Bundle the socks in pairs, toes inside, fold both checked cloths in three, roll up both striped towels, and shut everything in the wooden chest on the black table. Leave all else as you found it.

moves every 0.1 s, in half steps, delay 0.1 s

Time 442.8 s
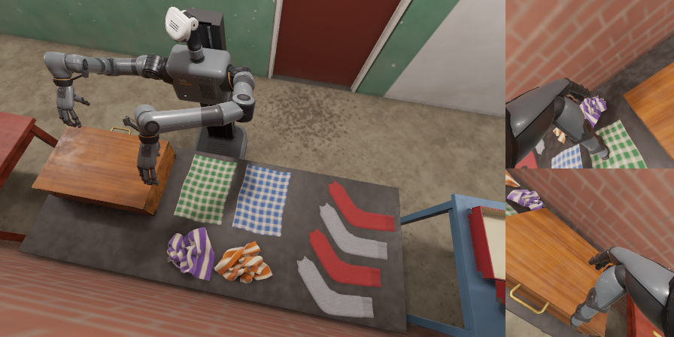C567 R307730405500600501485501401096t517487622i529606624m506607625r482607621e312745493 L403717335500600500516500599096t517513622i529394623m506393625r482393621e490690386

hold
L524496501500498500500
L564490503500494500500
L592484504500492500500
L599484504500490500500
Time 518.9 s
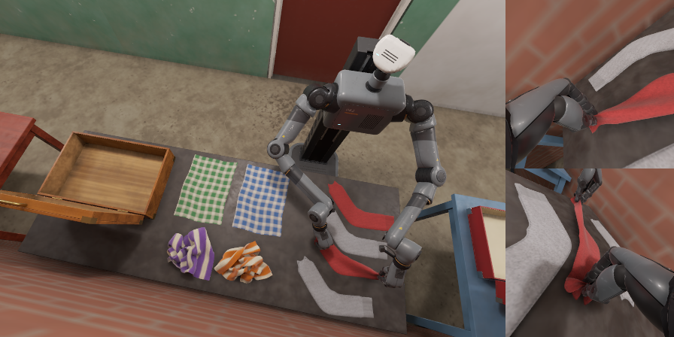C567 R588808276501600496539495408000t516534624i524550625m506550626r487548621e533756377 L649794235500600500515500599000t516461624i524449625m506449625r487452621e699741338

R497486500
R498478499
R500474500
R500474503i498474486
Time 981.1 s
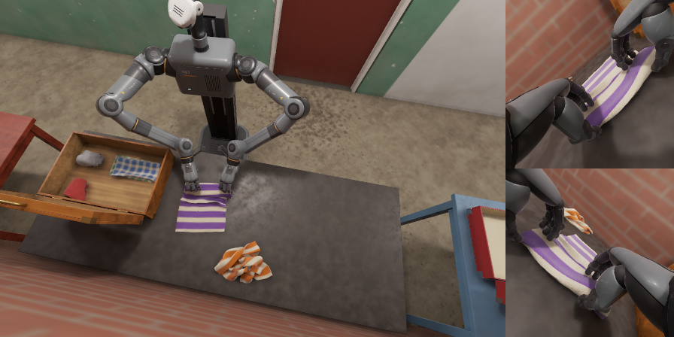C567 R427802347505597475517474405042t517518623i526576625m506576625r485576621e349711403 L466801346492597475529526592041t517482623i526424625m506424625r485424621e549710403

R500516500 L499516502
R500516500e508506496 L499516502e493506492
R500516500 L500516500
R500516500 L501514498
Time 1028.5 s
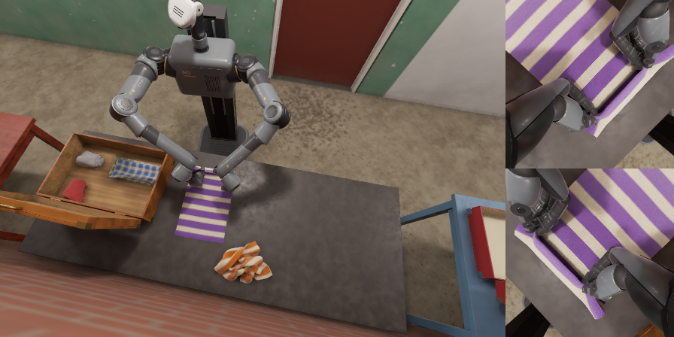C567 R431804363512563577509576436000t517539624i524552625m506552625r487548621e369702393 L471803357512563577533425557000t514461624i524447625m506450625r487452621e525701387

L502500501
hold
hold
R497498500t506541476 L501496498t509458476i498525487m500514492
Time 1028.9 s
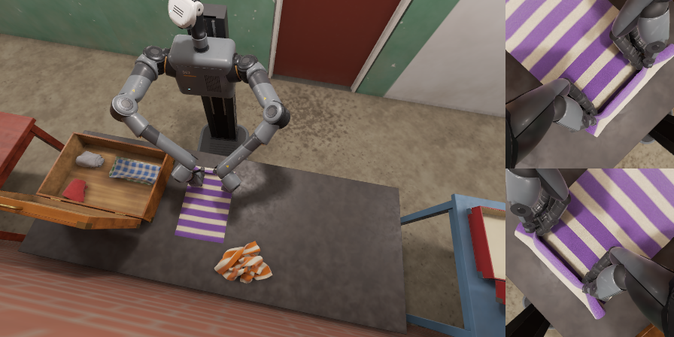C567 R431804363512563577509576436000t517539624i524552625m506552625r487548621e369703393 L471803357512563577533425557000t514461624i524447625m506450625r487452621e524701387

R498494499t504529485i499484492m500494496r499506501 L501494498t506471485i499515492m500505495r499494501
R497492498t501502497i500504499m500509499r499514501 L501492498t503497497i501494500m500489499r499486501
R497492498t500483500i502518500m500520501r498526502 L501492498t502516500i501485500m500481500r498477500
R498490496t500479500i502520500m500518500r498519500e503490500 L501490496t502521500i502481499m500485499r498483500e497490500
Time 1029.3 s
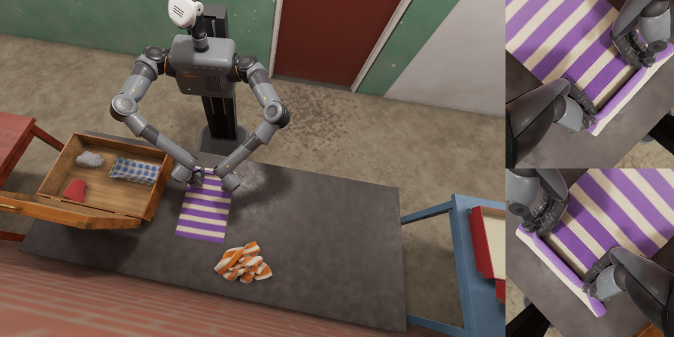C567 R431803363512563577509576436005t517538622i524558625m506560624r486561622e369702394 L471801357512563577533425557004t516461622i525440625m506440625r486440622e525701387

R499488494t500478500i502519498m500515500r499510499 L498486493t501522501i502483499m500485500r499491499
R499486494t500490500i501508499r500504498 L498486493t500510500i501492499m500493499r499494500
R498486493t500498500i500501499m500505500 L499488494t500502500i500499500m500496500
R499488492m500502501 L498488493r500497500
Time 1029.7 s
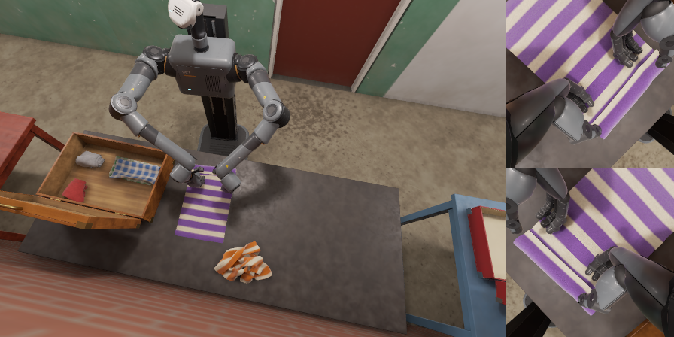C567 R431800361512563577509576436040t517519623i526575624m506575624r485572621e369700394 L471799355512563577533425557038t517481623i526426624m506427624r485428621e524699387

R499488494497500500500m500499500 L498486493499500502500
R500484497489498501500m500498500 L498482496488500503500
R500480500478498503500m500498500 L500480500476500504500
R500478503472500503500 L500478503471500505500
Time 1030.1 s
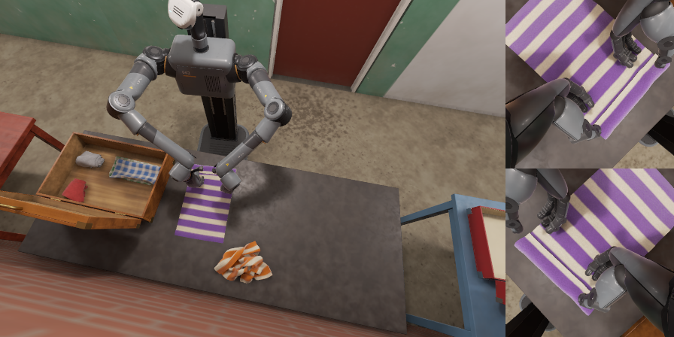C567 R430797360511569571509571430037t517520623i526573624m506574624r485573621e368695395 L470796354511570571534430563036t517480623i526427624m506427624r485427621e527695389

R500478503469500504500e499438514 L500478503471500505500e528458522
R500480503469498504500 L502480501471500505500e524458524
R500482503471498505500 L500480503471500505500
R498486509471500505500 L501486511471500505500
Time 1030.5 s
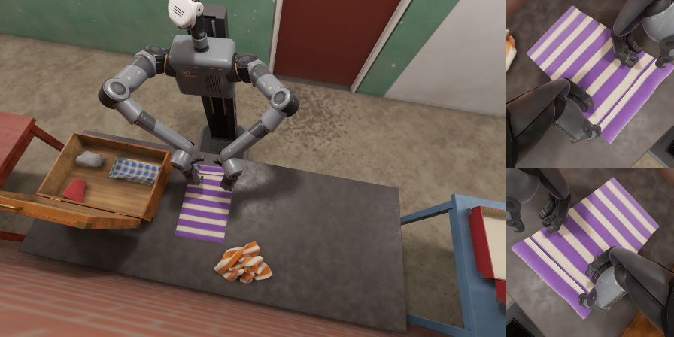C567 R430793360508584554508553416037t517520623i526573624m506573625r485573621e368682398 L470792354509584553536447577036t517480623i526427624m506427624r485427621e533686394

R499488517471500505500e498460516 L501490518471500505500
R500490523471500505500e482482513 L501494524471500505500
R500492523469500504500 L499494524471500505500e546510532
R498494522469500504500 L499496524471500505500e557532535
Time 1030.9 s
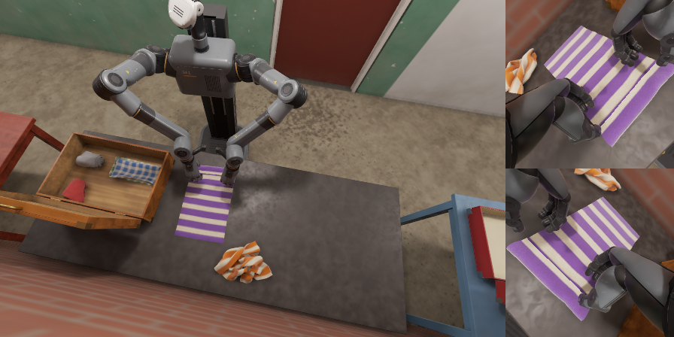C567 R430791363505594534507534406037t517520623i526573624m506573625r485573621e366677401 L470790358506594534538467586036t517480623i526427624m506427624r485427621e541684400

R499494520469500504500 L501496521469500506500
R502496520472502503500 L502498520471500505500
R501500518472502503500 L501502521473500504500
R499504520473500502500 L500504523473500504500
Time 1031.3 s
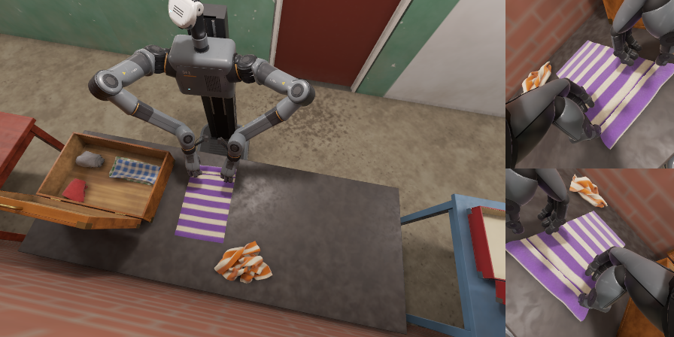C567 R430791367502599513505513401037t517520623i526573624m506573625r485573621e361680401 L470790362502599513538487591036t517480623i526427624m506427624r485427621e551692407

R499504520475500503500 L501506521473500504500
R499504520475500506500e506520489 L501506521473500504500
R501504518476500504500e512518489 L502504520476500504500
R501502511484500500500 L503502512485500503500
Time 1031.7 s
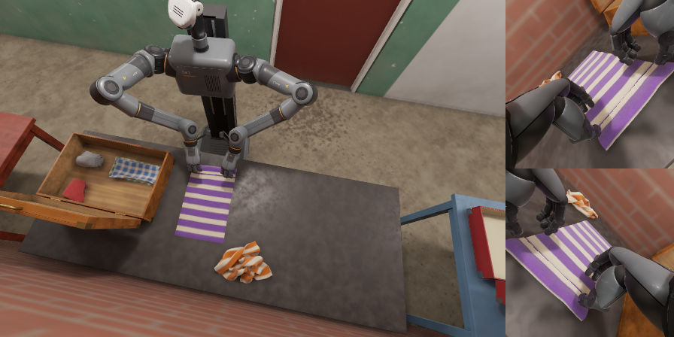C567 R430791371499600494506494400037t517520623i526573624m506573625r485573621e361685399 L470790366499600494538506592036t517480623i526427624m506427624r485427621e556698412

R499502504494500501500
hold
hold
R502514507498500499500t500502500i500499500m500499500r500499500e492530497 L501514508499500502500i500499500r500501500
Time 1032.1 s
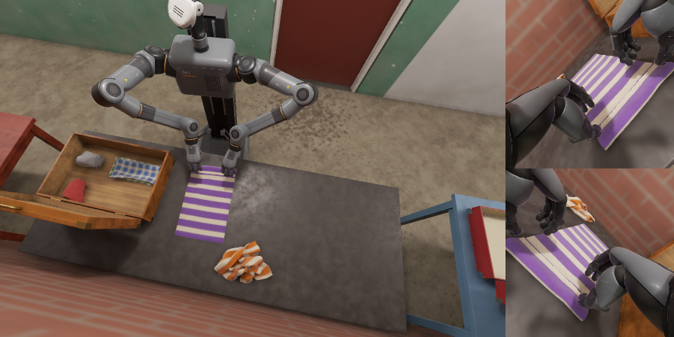C567 R430792371499600491506491401037t517520623i526573624m506573625r485573621e361686399 L470790366499600491538509592036t517480623i526427624m506427624r485427621e556699413

R504528514494500498500t500504500e485556493 L502528520496500502500t500495500i500502500m500501500
R503534518494500498500t500501500e491560493 L503534525495500503500t500499500i500501500
R503534515494500498500t500505500i500498500m500498500e492556494 L503532522493498505500t500495500i500503500m500502500
R503534515492500497500t500499500i500500501m500499500e491562498 L503532522493498505500t500501500i500500501m500501500
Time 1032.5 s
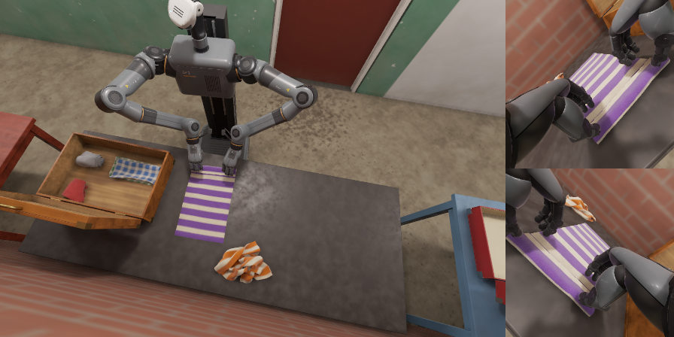C567 R431798374500599487506487401033t517523623i526572624m506572625r485572621e359698398 L470797370496599487537513592033t517477623i526428624m506428624r485428621e557705413

R503532515492500497500 L503532522496500505500
R501520511m500501500 L502520514498500503500i500499500
hold
R500502500
